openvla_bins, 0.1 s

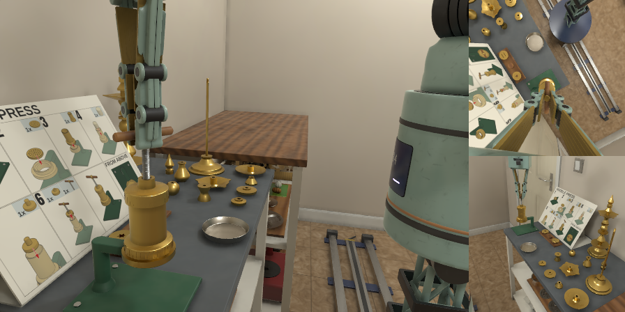R -118 -35 425, -3 96 26, 62 22 -75, 14. Camera 344, 3 -96 -26

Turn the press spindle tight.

128 128 128 128 114 124 79
